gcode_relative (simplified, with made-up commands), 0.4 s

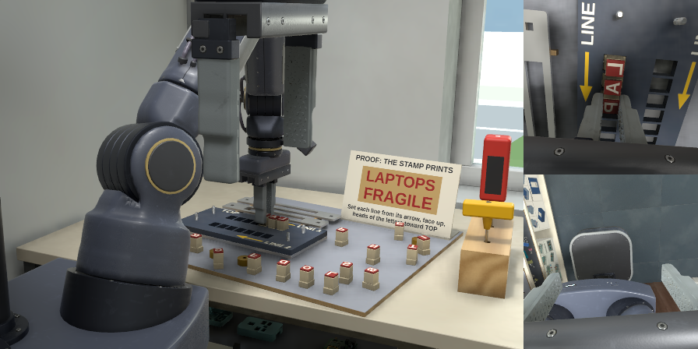R 364 -98 338, 0 0 -100, 0 -100 0, 110. L 35 613 45, 0 0 -100, -15 -99 0, 16. Base. Camera 553 -505 427, -41 88 -24, 90 43 1

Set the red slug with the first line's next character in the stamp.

T2 G91 G1 X0.2 Y-0.2 Z-1.1 A0.0 B0.0 C0.0 S26.9
